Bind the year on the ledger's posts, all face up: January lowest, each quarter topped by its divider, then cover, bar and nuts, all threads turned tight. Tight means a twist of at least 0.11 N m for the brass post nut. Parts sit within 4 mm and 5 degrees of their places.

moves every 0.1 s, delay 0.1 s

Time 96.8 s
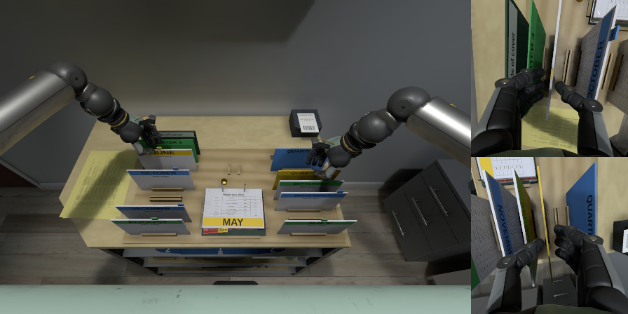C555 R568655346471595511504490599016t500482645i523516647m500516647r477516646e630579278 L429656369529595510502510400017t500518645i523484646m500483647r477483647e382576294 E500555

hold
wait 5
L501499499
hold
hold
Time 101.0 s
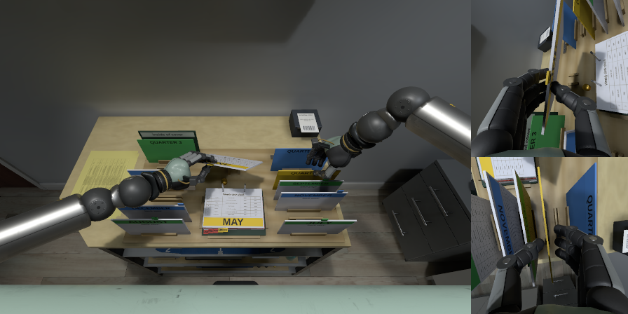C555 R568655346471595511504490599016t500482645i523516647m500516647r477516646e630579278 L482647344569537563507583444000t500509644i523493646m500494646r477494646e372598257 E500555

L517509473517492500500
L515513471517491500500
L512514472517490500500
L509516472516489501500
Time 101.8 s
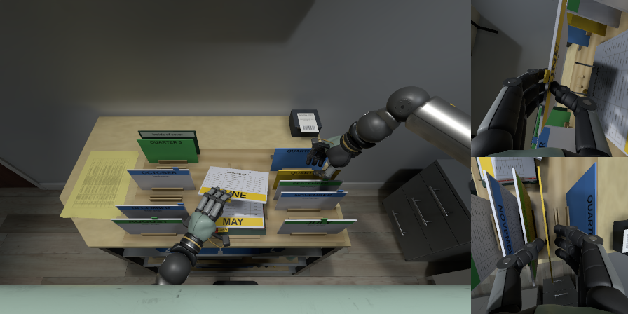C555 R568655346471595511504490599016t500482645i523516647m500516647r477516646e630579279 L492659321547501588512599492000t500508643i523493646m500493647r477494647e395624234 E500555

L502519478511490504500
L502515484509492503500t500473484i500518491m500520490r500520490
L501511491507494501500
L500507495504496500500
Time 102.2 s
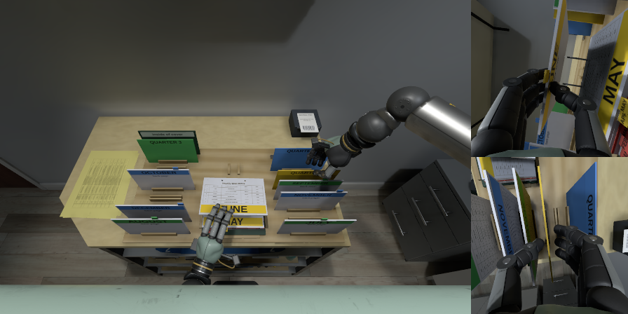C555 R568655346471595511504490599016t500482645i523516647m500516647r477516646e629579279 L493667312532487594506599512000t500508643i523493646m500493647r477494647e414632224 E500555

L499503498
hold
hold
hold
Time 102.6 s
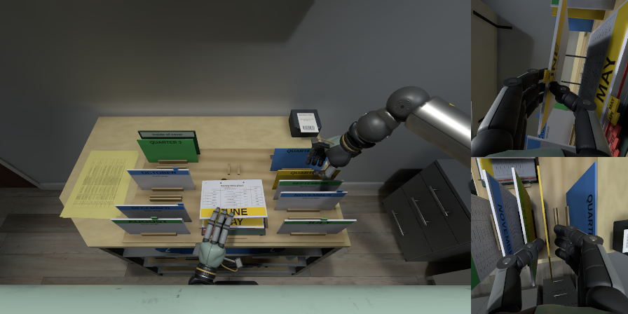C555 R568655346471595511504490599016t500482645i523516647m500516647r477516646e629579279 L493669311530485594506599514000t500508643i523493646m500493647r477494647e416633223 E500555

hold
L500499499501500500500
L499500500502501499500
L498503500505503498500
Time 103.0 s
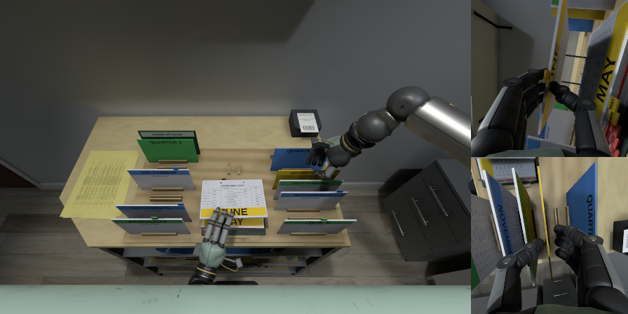C555 R568655346471595511504490599016t500482645i523516647m500516647r477516646e629579279 L493669311530484594506599515000t500508643i523493646m500493647r477494647e416633223 E500555

L498505499505503498500
L499505499
L499506499501501500500e504502505
L499508499
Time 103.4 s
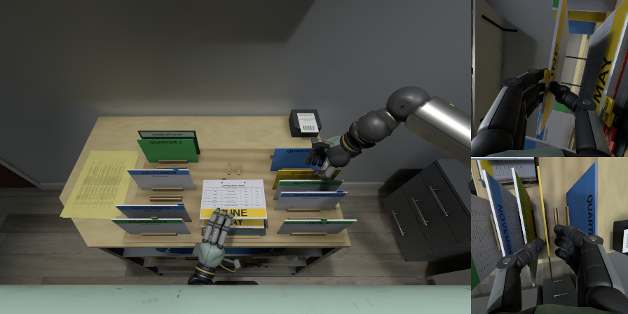C555 R568655346471595511504490599016t500482645i523516647m500516647r477516646e629579279 L493671311533479592508598519000t500508643i523493646m500493647r477494647e418634223 E500555

L499507499
hold
Lt500474485i500518490m500520489r500520489
hold
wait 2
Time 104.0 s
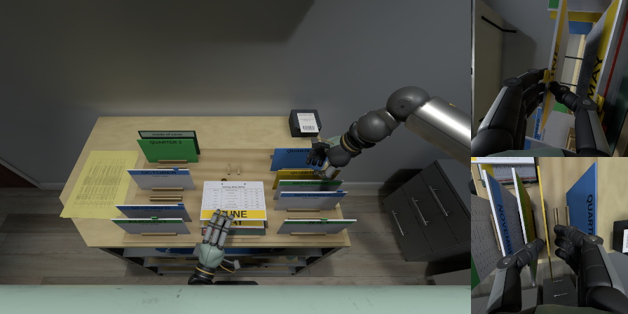C555 R568655346471595511504490599016t500482645i523516647m500516647r477516646e629579279 L493673311533479592508598520000t500508643i523493646m500493647r477494647e420634225 E500555

hold
L499500499
L498500499
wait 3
R499513499t500503500i500496500m500496500r500497500 L499500500493499502500t500486494i500510496m500511495r500511495
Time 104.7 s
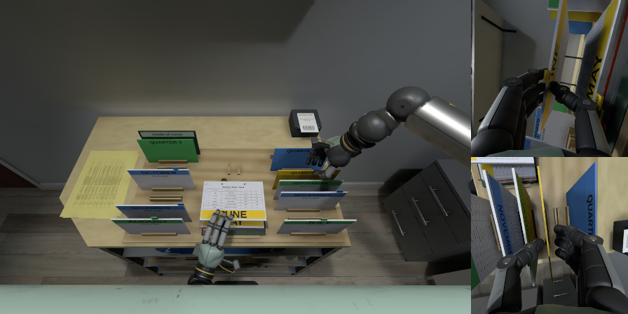C555 R568655346471595511504490599016t500482645i523516647m500516647r477516646e629579279 L493673311533479592508598520000t500508643i523493646m500493647r477494647e420634224 E500555

R498524499t500505500i500495500m500495500r500495500 L499502500487499504500t500499500i500501500m500501500r500501500
R498518499t500505500i500495500m500495500 L499503501485499505500t500501500i500499500m500499500r500499500
Rt500505500i500495500m500494500r500495500 L500503502484499505500
Rt500505500i500495500m500494500r500495500 L500503503484499505500t500500499i500499499m500499499r500500499
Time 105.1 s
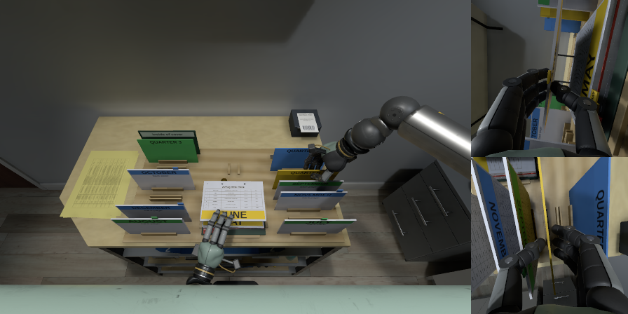C555 R568662346471595511504490599008t500486645i523512647m500512647r477512647e628582279 L492675311533495594503600505000t500510644i523492647m500492648r477492648e413632224 E500555

Rt500505500i500495500m500494500r500495500 L500504503484500505500t500500499i500498499r500500499
Rt500505500i500495500m500495500r500495500 L500505502484500506500t500504499i500495500m500495499r500496499
Rt500505498i500497499m500496498r500498499 L501506502485499506500t500508500i500493501m500491500r500491499
Rt500517491i500491496m500490495r500492496 L501505502485499505500t500509501m500493500r500491499e495499506
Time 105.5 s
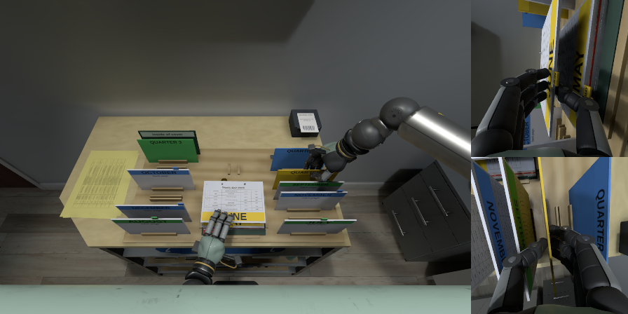C555 R568662346471595511504490599000t500490645i523507647m500507648r477508647e628582279 L493677312531520593495598480004t500512644i523490645m500490646r477490647e407630225 E500555

Rt500528482i500485492m500484491r500486492 L501504502484499505500t500509501r500493499
R499494499t500530479i500484491m500482491r500484492 L500504502484499505500t500507501i500498500r500499500
R499488498t500530480i500483491m500482491r500484492 L501503501486500505500
R499482499 L500502493491500503500t500501500i500499500
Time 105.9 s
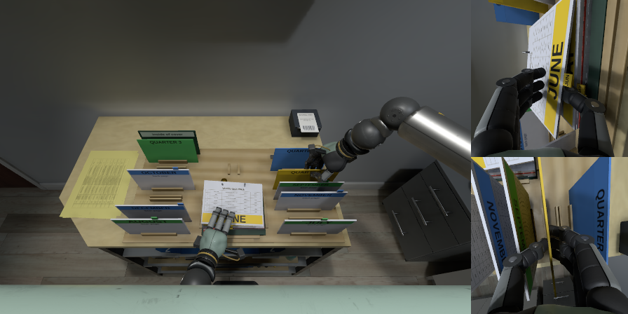C555 R568661346471595511504490599000t500492644i523506646m500506646r477506646e628582278 L493680313527544586487590458021t500522645i523485646m500484646r477481646e406629226 E500555

R498478499501499501500e504488502 L499500483r500502500
R493477498505498503500e509487494 L499498475t500497500
R486478497510498506500 L498496474500500499500
R481483497513497508500 L494488486497502496500
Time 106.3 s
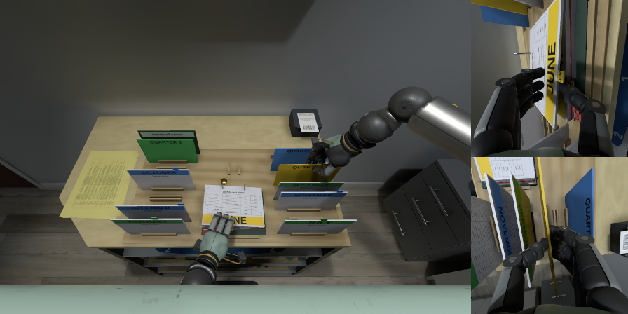C555 R566652346468593516503484599000t500492644i523506646m500506646r477506646e633577275 L493681305526552581485586451021t500522645i523484646m500484646r477484646e405628221 E500555

R479487497515496509500 L489480501494504493500t500497500
R476491497516496509500 L482474517491506490500t500497500
R474494497517497509500 L476471526489507488500
R473496495517497508500 L473466529487506488500e442454545
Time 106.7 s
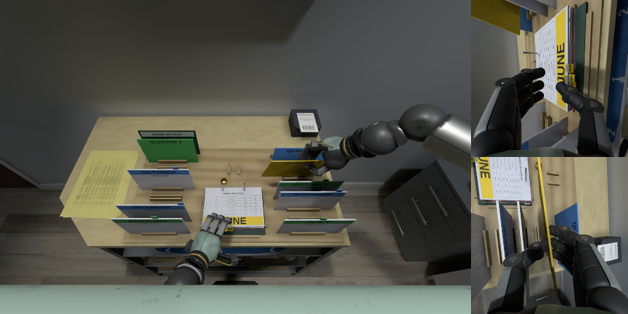C555 R557647346457584531501466594000t500492644i523506646m500506646r477506646e636577268 L489674307535555575490582444018t500519645i523484646m500484646r477484646e393622227 E500555

R471497492517496508500 L472462528486504490500e447446545
R470499490518497508500 L471461524486502492500e455442541
R470501488518498507500 L468463519485501494500
R469503486518498507500 L462470513484501497500
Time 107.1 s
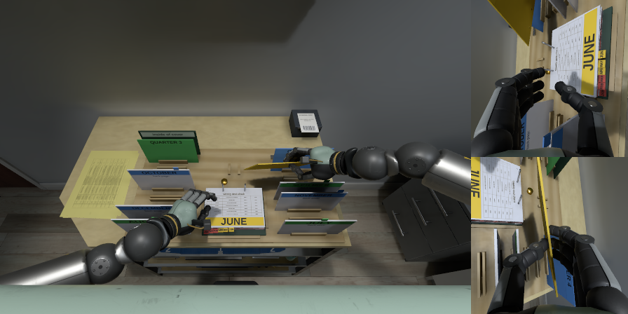C555 R545646344445568549502443582000t500492644i523506646m500506646r477506646e639579258 L478658319548563562498571429017t500518645i523484646m500483646r477484646e371601244 E500555

R466504484518499506500 L455478506482500500500
R465505483518501505500 L453487496481498503500
R465506481519502505500 L451493489481497505500
R466506481519503504500 L453497482482497506500
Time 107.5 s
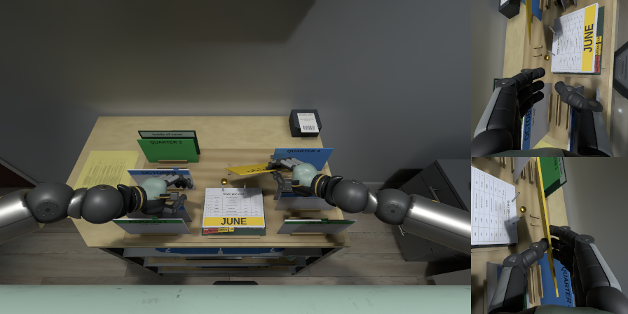C555 R530647338440549563506424565000t500492644i523506646m500506646r477506646e636590253 L460648321548576545499551414017t500518645i523484646m500483646r477484646e360577252 E500555

R467506481519504502500 L455499478482497507500
R471508481519505501500e468544483 L458501476483497508500
R475510481518507500500e465541482 L462503476483496508500
R479514480518508500500 L471505480485496506500
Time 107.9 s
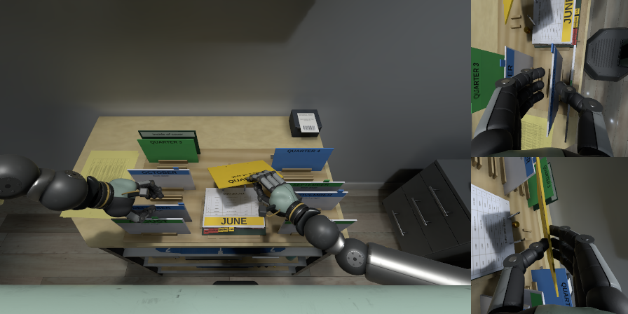C555 R516650330442527577512410541000t500492644i523506646m500506646r477506646e624609246 L440648313537589525500528404017t500518645i523484646m500483646r477484646e357564250 E500555

R483517479517508499500 L481507486488497505500
R487519477517509498500 L491514492493499503500
R490519476516510498500 L499519497
R491520476515511497500 L501513499
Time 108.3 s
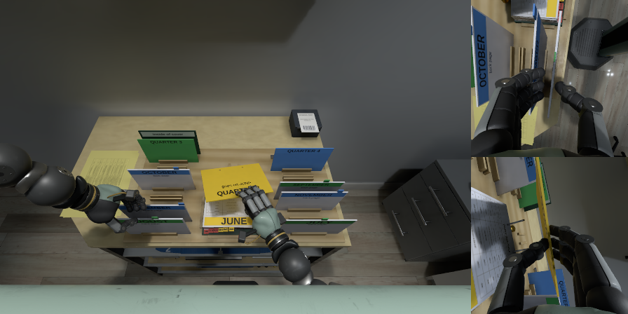C555 R508657322452506588514402514000t500492644i523506646m500506646r477506646e608624236 L430652306530595511502511401017t500518645i523484646m500483646r477484646e357564250 E500555

R492520477515511497500 L501504499
R494517480513509498500t500529481m500481490
R496513485510507498500
R497510491507505499500
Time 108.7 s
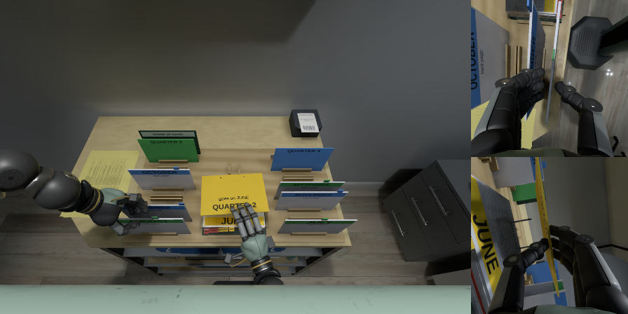C555 R505665313466488593510401491000t500492644i523506646m500506646r477506646e589632226 L430656306530595511502510401017t500518645i523484646m500483646r477484646e358566251 E500555

R499506496504504499500
R500503499
R501501499
hold
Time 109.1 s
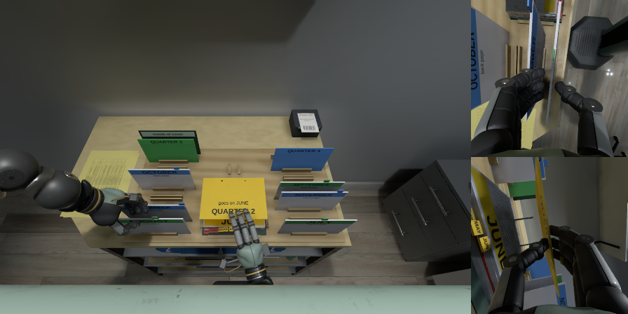C555 R504668310471482594508402483000t500492644i523506646m500506646r477506646e580635223 L431656306530595511502510401017t500518645i523484646m500483646r477484646e358566251 E500555

hold
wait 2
R502499500 L502499499
L503499499
hold
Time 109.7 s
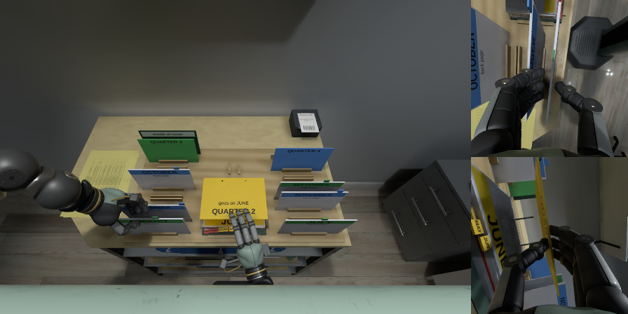C555 R504668310471482594508402484000t500492644i523506646m500506646r477506646e580635223 L431656306530595511502510401017t500518645i523484646m500483646r477484646e358566251 E500555

hold
hold
R502502499499500501500
R502505500497500501500
R501507500
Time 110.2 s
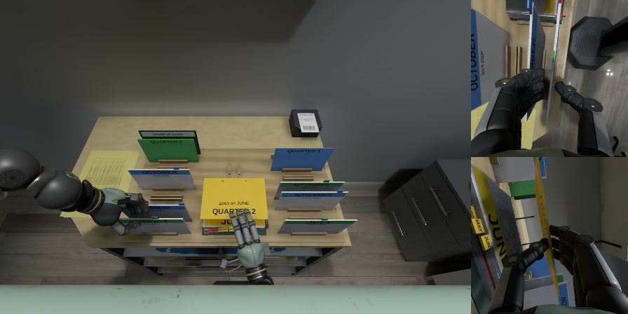C555 R504669311471483594508401485000t500492644i523506646m500506646r477506646e580635223 L431656306530595511502510401017t500518645i523484646m500483646r477484646e358566251 E500555

R501507499
R501508499
R501509499
R501506499
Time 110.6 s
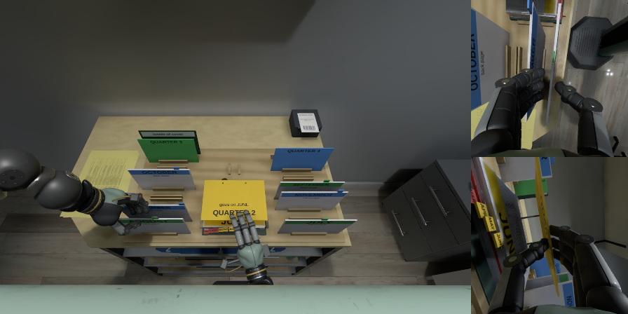C555 R504673311471484595509401486000t500492644i523506646m500506646r477506646e579635223 L431656306530595511502510401017t500518645i523484646m500483646r477484646e358566251 E500555

R501502499
hold
hold
R501500500492500498500t500522487i500487493m500485492r500488494
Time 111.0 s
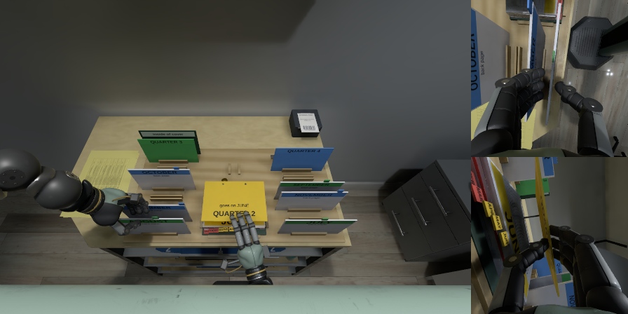C555 R504674311471485595508401486000t500492644i523506646m500506646r477506646e577635223 L431656306530595511502510401017t500518645i523484646m500483646r477484646e358566251 E500555

R501502500485500495500t500508496i500495498m500495498r500496498
R501503500483500494500t500499500i500501500m500501500r500501500e524494504
R501503501483500494500
R500504502483500493500t500500499i500501500m500501500
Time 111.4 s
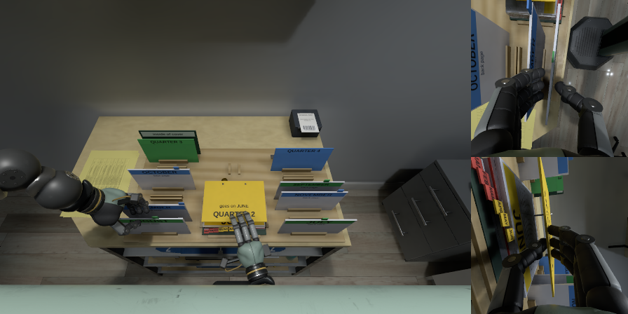C555 R504676311471506596502400507000t500490645i523506646m500507647r477508646e585633223 L431656307530595511502510401017t500518645i523484646m500483646r477484646e358566251 E500555

R499504503483500493500i500501500m500501500r500501500
R499504504483500494500t500499499i500504500m500503500r500503500
R500505504483499494500t500494500i500510500m500509500r500508500
R500504504483499494500t500492500m500511500r500509500
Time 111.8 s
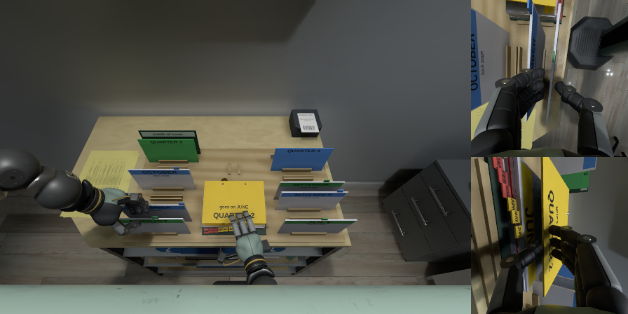C555 R504679312473533590492406532004t500487644i523509646m500509647r477510646e590632224 L431656307530595511502510401017t500518645i523484646m500483646r477484646e358566251 E500555

R500502502483500494500t500493500m500507499r500506500
R500500494490500497500t500496500i500502500m500502500r500502500
R500499487497500499500e501499497
R501498482
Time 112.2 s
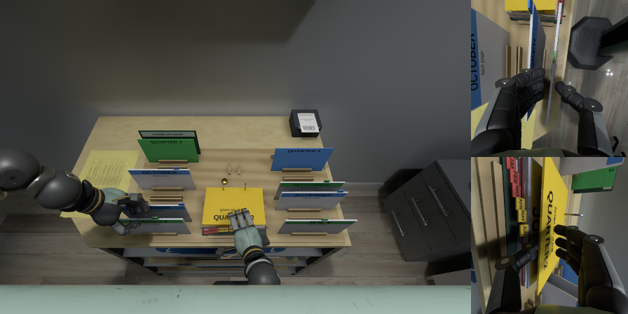C555 R504680311475552582486414550019t500480645i523516646m500517646r477517646e590632225 L431656306530595511502510401017t500518645i523484646m500483646r477484646e358566251 E500555

R502495482500500501500t500501500m500499500
R505491488497498504500
R509486498495495507500
R515482507492494509500t500502500
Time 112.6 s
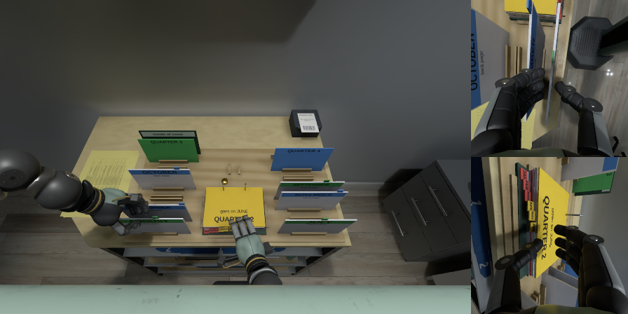C555 R505677306472553580488415552018t500480645i523516646m500516646r477517646e594630223 L431656307530595511502510401017t500518645i523484646m500483646r477484646e358566251 E500555

R520481512490493510500
R523478514489493511500
R524476513487494511500
R526472512486495509500
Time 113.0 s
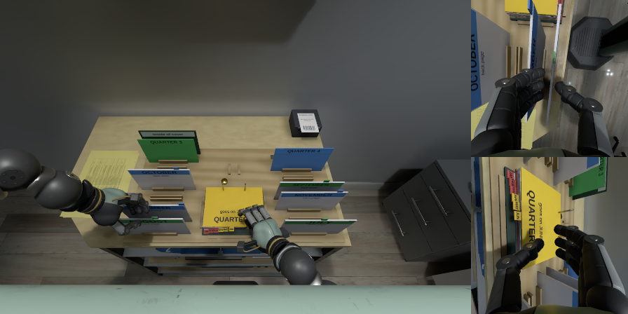C555 R512669310456559568494423563016t500482644i523516646m500516646r477517646e613620231 L431656306530595511502510401017t500518645i523484646m500483646r477484646e358566251 E500555

R527469512486496508500
R528469510485497507500
R531471508483498504500
R536476505482499501500
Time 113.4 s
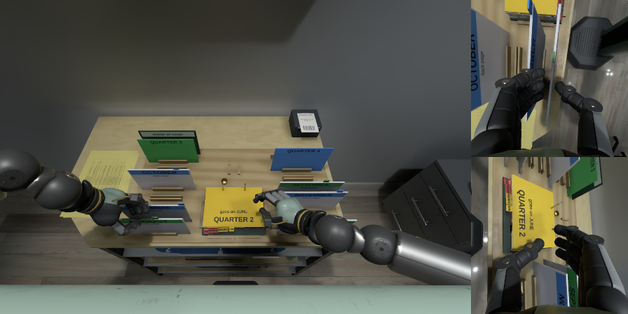C555 R524656315446567552498438579016t500482644i523516646m500516646r477517646e632599245 L431656306530595511502510401017t500518645i523484646m500483646r477484646e357566251 E500555

R541482503483501499500 L500499499
R544488498484502496500
R547492494484503494500
R547495490485504493500
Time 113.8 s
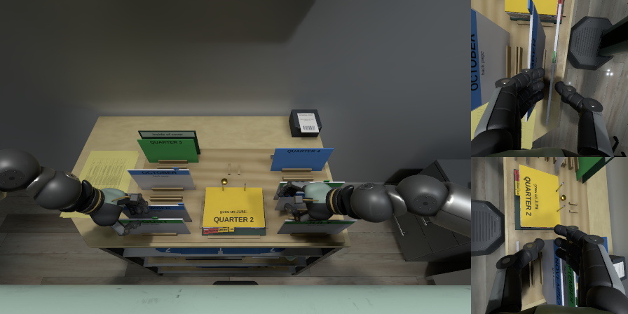C555 R542650314450579534498459591016t500482644i523516646m500516646r477517646e641579250 L431656306530595511502510401017t500518645i523484646m500483646r477484646e357566250 E500555

R547497488486504492500
R545498485487504491500
R541499483487504491500
R533501484489504492500
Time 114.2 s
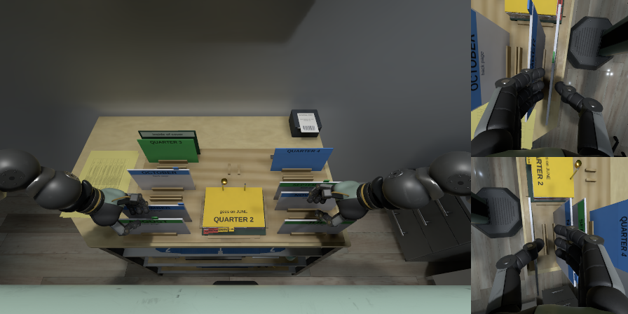C555 R563649308462591520501479598016t500482644i523516646m500516646r477517646e645566248 L431656306530595511502510401017t500518645i523484646m500483646r477484646e357566251 E500555

R522505488491504493500
R512513493494502495500
R503518498
R500513499
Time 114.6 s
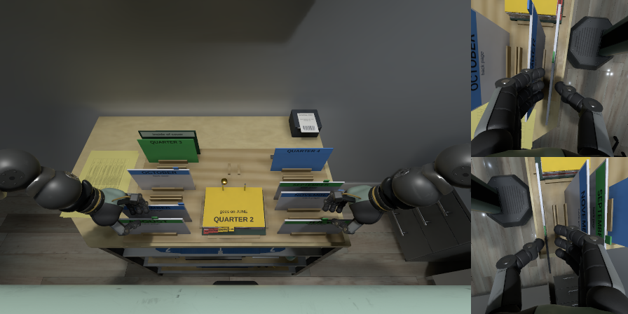C555 R571653304471595510504490599016t500482644i523516646m500516646r477517646e645565248 L431656306530595511502510401017t500518645i523484646m500483646r477484646e357566251 E500555

hold
R500500498
hold
hold
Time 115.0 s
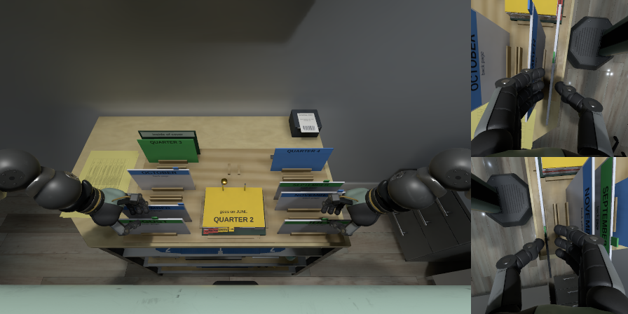C555 R571655304471595510504490599016t500482644i523516646m500516646r477517646e644567249 L431656306530595511502510401017t500518645i523484646m500483646r477484646e357566251 E500555

hold
hold
R499499500
hold
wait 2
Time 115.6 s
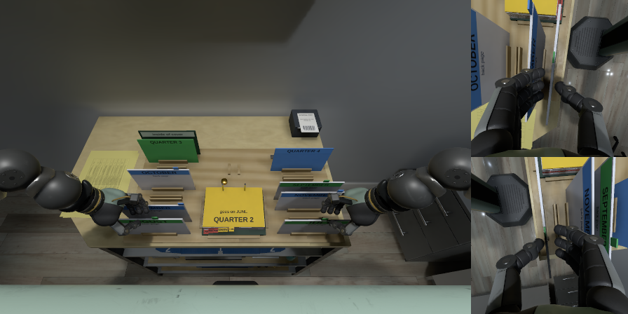C555 R571655304471595510504490599016t500482644i523516646m500516646r477517646e644567249 L431656306530595511502510401017t500518645i523484646m500483646r477484646e357566251 E500555

R500513498t500502500i500497500m500497500r500498500
R499525497t500504500i500496500m500495500r500496500
R500519498i500496500
Rt500504500i500496500m500495500r500496500
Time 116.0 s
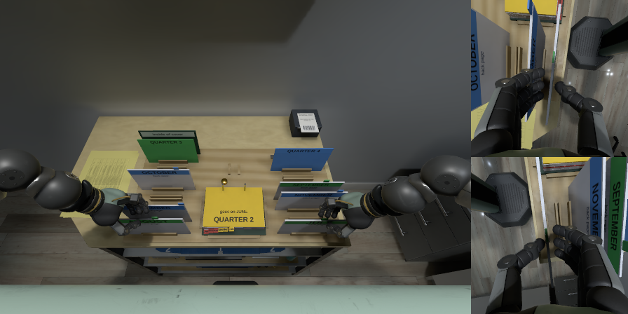C555 R571662304471595510504491599011t500484644i523514646m500513647r477514646e644570249 L431656306530595511502510401017t500518645i523484646m500483646r477484646e357566251 E500555

Rt500504500i500496500m500495500r500496500
Rt500504500i500496500m500495500
Rt500504500i500496500m500495500r500496500
Rt500504500i500496500m500496500r500496500
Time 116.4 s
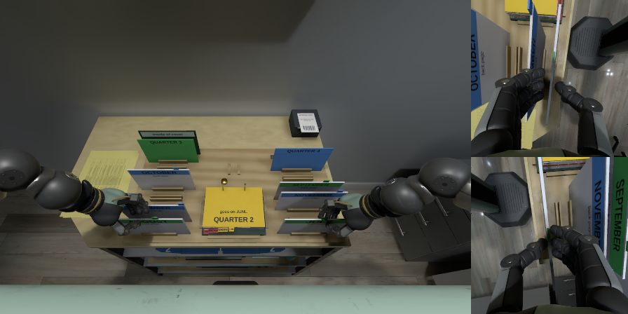C555 R571662304471595510504490599002t500488645i523509646m500508647r477510646e644570249 L431656306530595511502510401017t500518645i523484646m500483646r477484646e357566251 E500555

Rt500499500i500496500m500500499
R500499499i500499500m500500499r500496500
R500495499t500507497i500497499m500495498r500498499
R500489499t500521490i500492496m500488496r500493496
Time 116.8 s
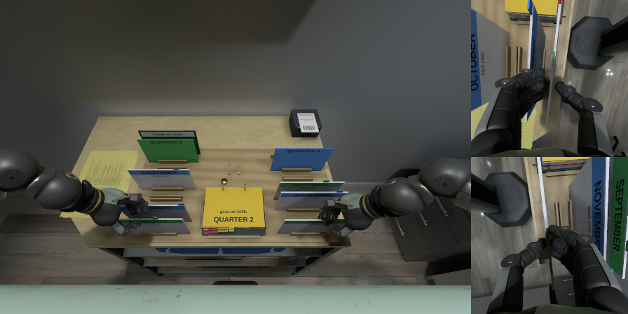C555 R571661304471595510504490599001t500488645i523507647m500507646r477507647e644570249 L431656306530595511502510401017t500518645i523484646m500483646r477484646e357566251 E500555

R500483499t500530482i500485492m500483492r500487493
R497479499501500501500t500531480i500483491m500482491r500485492
R487479501504498505500m500481490
R476481503507495509500
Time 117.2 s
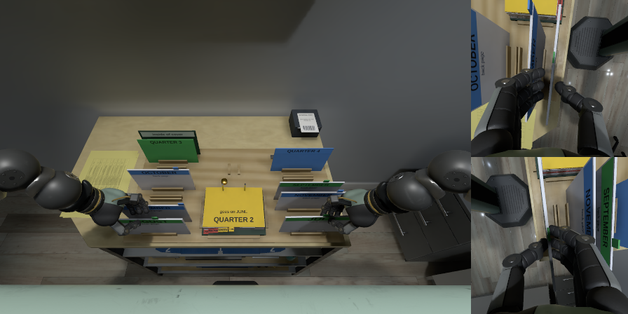C555 R570655304470595512504489599000t500491644i523506646m500506646r477507646e644567248 L431656306530595511502510401017t500518645i523484646m500483646r477484646e357566251 E500555

R466489505509494512500t500529481
R459496506510493513500
R457500504512493513500e498510501
R457501501513494513500
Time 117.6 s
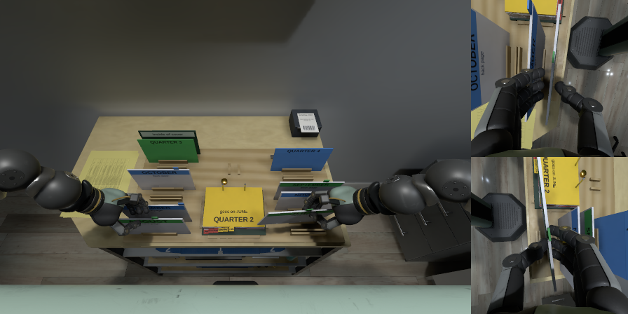C555 R554651307452586520497475597000t500491644i523506646m500506646r477507646e645567248 L431656306530595511502510401017t500518645i523484646m500483646r477484646e357566251 E500555

R459501500513495513500
R461502498514496512500
R468501498516498510500
R473500497517499509500
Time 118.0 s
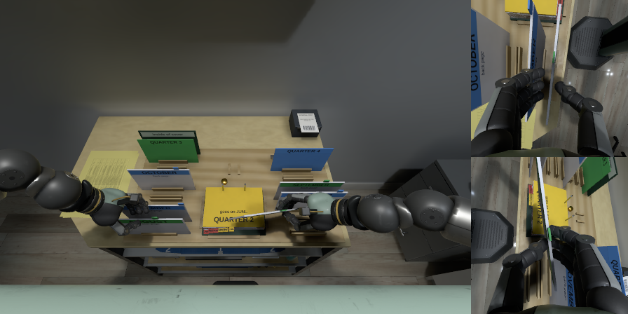C555 R536651308437570532497456590000t500491644i523506646m500506646r477507646e643574247 L431656306530595511502510401017t500518645i523484646m500483646r477484646e357566251 E500555

R477500498517501508500
R481499499518502506500
R485498500518503504500
R488499500518504503500
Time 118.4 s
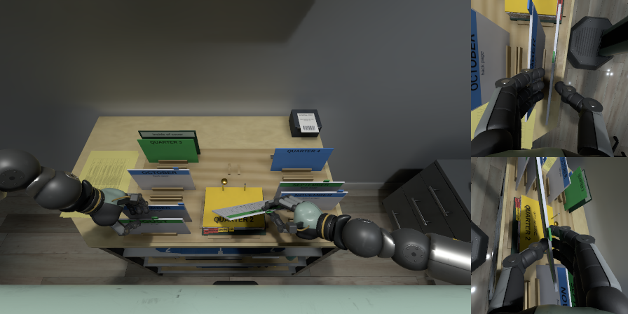C555 R526651308431553549503434575000t500491644i523506646m500506646r477507646e641583242 L431656306530595511502510401017t500518645i523484646m500483646r477484646e357566251 E500555

R489499501518505502500
R490501502518505501500
R491503502518506501500
R492506501518508500500
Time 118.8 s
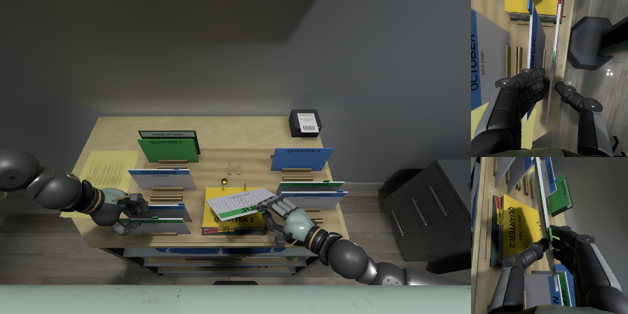C555 R521651310434536566510417554000t500491644i523506646m500506646r477507646e635595236 L431656306530595511502510401017t500518645i523484646m500483646r477484646e357566251 E500555

R491508501517509499500
R489511500516509499500t500528482m500480489
R488514499516509499500
R487515499516509498500
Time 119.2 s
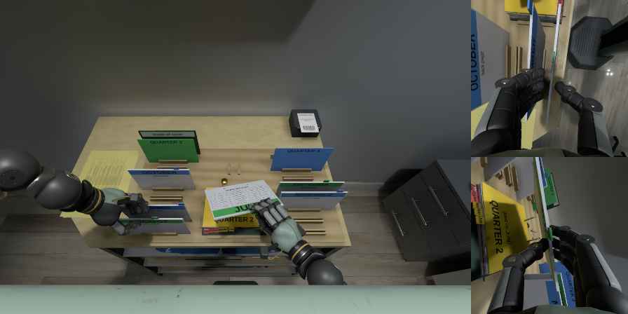C555 R517655311444518581514406530000t500491644i523506646m500506646r477507646e624610228 L431656306530595511502510401017t500518645i523484646m500483646r477484646e358566251 E500555

R486516499516510498500
R486517498515511498500
R486517497514511498500
R487516498514511497500
